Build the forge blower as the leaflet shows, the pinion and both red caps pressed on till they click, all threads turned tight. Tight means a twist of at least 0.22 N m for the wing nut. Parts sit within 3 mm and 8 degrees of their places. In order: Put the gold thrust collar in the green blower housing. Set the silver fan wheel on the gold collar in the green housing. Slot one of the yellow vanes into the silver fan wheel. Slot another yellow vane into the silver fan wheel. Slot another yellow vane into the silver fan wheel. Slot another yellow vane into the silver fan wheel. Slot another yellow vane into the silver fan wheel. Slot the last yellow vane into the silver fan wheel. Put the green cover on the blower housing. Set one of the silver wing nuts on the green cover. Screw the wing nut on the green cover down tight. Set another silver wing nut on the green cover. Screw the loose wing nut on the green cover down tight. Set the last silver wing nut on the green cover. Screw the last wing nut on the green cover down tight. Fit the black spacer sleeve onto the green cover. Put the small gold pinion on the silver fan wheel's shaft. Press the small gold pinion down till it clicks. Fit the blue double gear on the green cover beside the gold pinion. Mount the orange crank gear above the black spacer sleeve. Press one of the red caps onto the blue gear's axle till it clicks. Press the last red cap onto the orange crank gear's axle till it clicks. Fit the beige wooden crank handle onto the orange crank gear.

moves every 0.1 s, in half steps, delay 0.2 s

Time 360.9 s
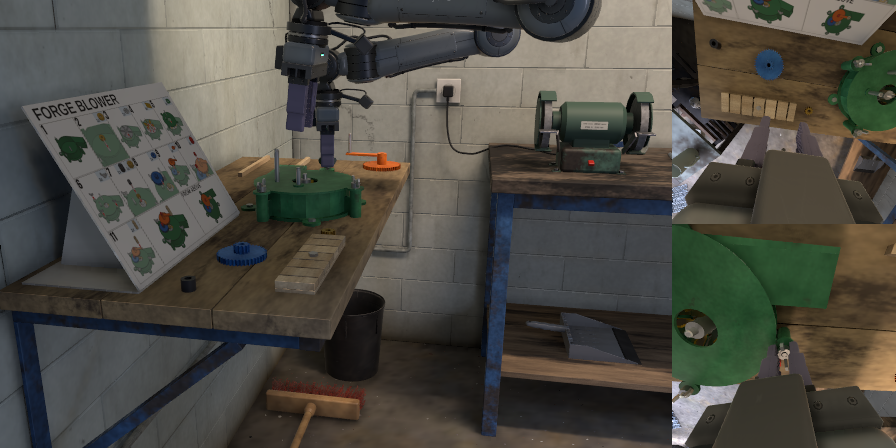C517 R493576613500600500494500600017e582505613 L484541515488599503523500597039e571494475

hold
hold
R478498504
R447496510
R450494534
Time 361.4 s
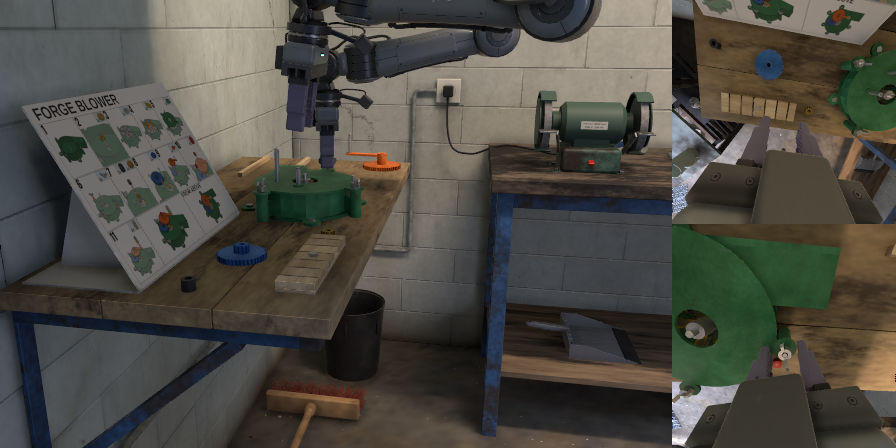C517 R493576613500600500494500600038e582505613 L484541515488599503523500597039e571494475

R487498566500498500500
R541502564
R585502536
R587502486
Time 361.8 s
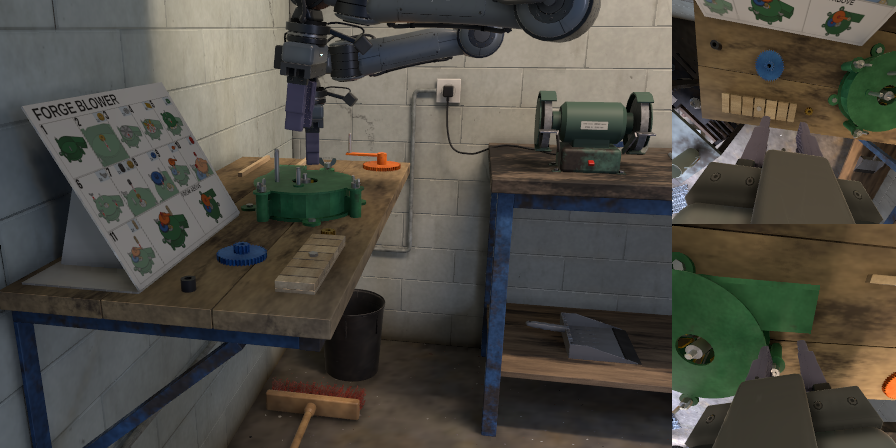C517 R485575620500600500494500600038e574505613 L483540515488599503523500597039e571494475

R559502446500498500500
R497500433
R446502449
R420500482500498500500
